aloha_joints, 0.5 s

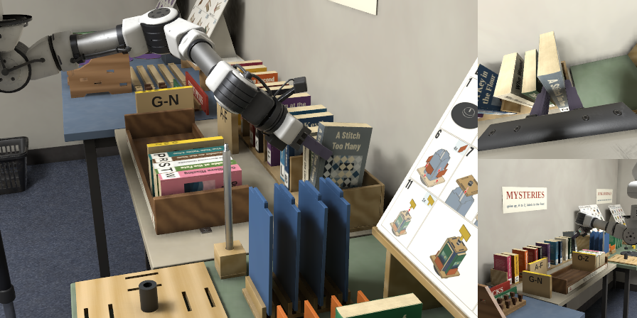R joints 4 102 103 83 130 78 -95, 837 -410 173, 79 0 -62, 0 -100 0, 29. Torso joints 619. Base. Camera 355 -1510 630, 25 89 -37, 96 -28 -2
[0.074, 1.772, 1.799, 1.440, 2.262, 1.368, -1.662, 0.26, 0.619, 0.000, 0.000, 0.000]

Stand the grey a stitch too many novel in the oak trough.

[0.078, 1.849, 1.574, 1.309, 1.833, 1.536, -1.385, 0.17, 0.619, 0.000, 0.000, 0.000]
